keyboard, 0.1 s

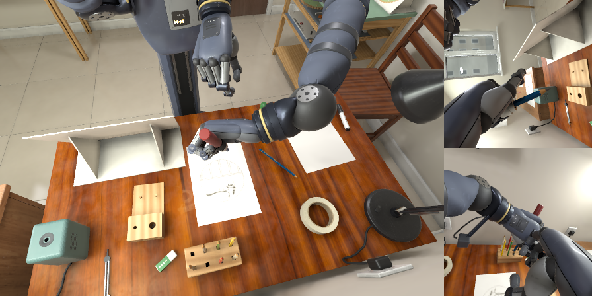R 36 321 331, 34 91 -26, -26 -17 -95, 20, tips 17 23 106, 17 71 107, 6 44 74, -10 40 66, -22 39 60. L -28 383 176, -48 64 -60, 81 6 -58, 0, tips 65 -95 79, 22 -47 74, 5 -46 71, -12 -44 66, -29 -43 61. Base. Camera 708, 2 86 51, 100 -3 0

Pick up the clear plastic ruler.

B 0 0 0.7
